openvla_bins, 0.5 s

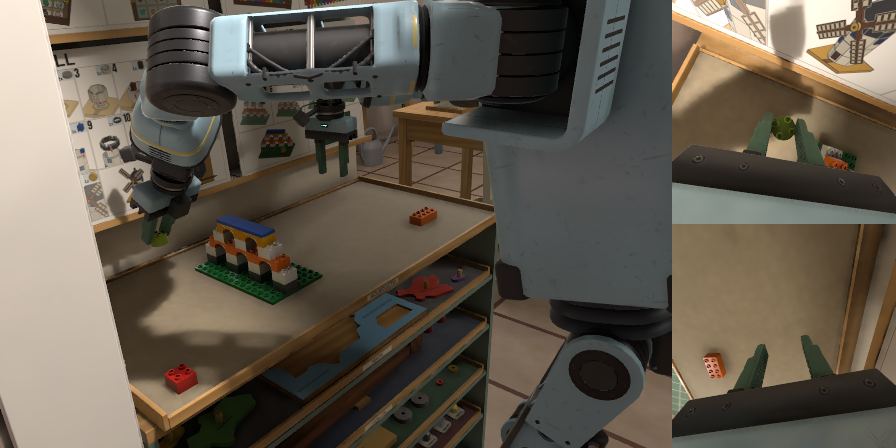R -7 -125 1284, 5 92 38, -84 -16 51, 47. L -328 16 1026, -38 70 61, 55 -36 76, 31. Base. Camera 1305, -5 -92 -38

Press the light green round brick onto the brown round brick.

128 128 128 128 128 128 108 182 86 147 119 61 98 0 128 128 128
